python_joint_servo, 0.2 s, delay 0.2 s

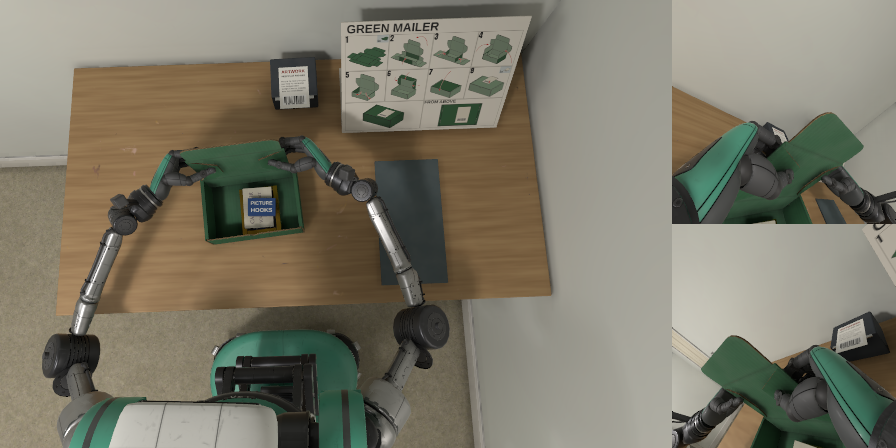R joints 60 38 -41 80 122 -38 17, 652 -64 977, -11 98 -14, 99 12 5, 2, tips 16 41 122, 21 58 125, 4 58 124, -12 61 121, -27 67 109. L joints 48 40 -31 96 94 -28 42, 639 76 982, 9 -99 -14, -100 -8 -5, 4, tips 14 -37 123, 23 -55 125, 4 -56 125, -12 -56 121, -27 -58 109. Torso joints 177. Base. Camera 324 -196 1928, 18 -1 -98, -3 -100 0
right.servo_j([1.047, 0.658, -0.723, 1.396, 2.125, -0.666, 0.299])
right.gripper.move(0.002)
right.move_thumb(0.016, 0.041, 0.122)
right.move_index(0.021, 0.058, 0.125)
right.move_middle(0.004, 0.058, 0.124)
right.move_ring(-0.012, 0.061, 0.121)
right.move_little(-0.027, 0.067, 0.109)
left.servo_j([0.838, 0.693, -0.549, 1.669, 1.648, -0.496, 0.731])
left.gripper.move(0.004)
left.move_thumb(0.014, -0.037, 0.123)
left.move_index(0.023, -0.055, 0.125)
left.move_middle(0.004, -0.056, 0.125)
left.move_ring(-0.012, -0.056, 0.121)
left.move_little(-0.027, -0.058, 0.109)
torso.move(0.177)
base.move(0.000, 0.000, 0.000)

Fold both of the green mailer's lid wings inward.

right.servo_j([0.962, 0.688, -0.678, 1.503, 2.111, -0.588, 0.218])
right.gripper.move(0.000)
right.move_thumb(0.018, 0.062, 0.112)
right.move_index(0.020, 0.042, 0.118)
right.move_middle(0.005, 0.049, 0.120)
right.move_ring(-0.012, 0.058, 0.121)
right.move_little(-0.027, 0.065, 0.109)
left.servo_j([0.806, 0.637, -0.484, 1.618, 1.810, -0.562, 0.415])
left.gripper.move(0.000)
left.move_thumb(0.013, -0.064, 0.111)
left.move_index(0.020, -0.041, 0.119)
left.move_middle(0.005, -0.047, 0.120)
left.move_ring(-0.012, -0.054, 0.120)
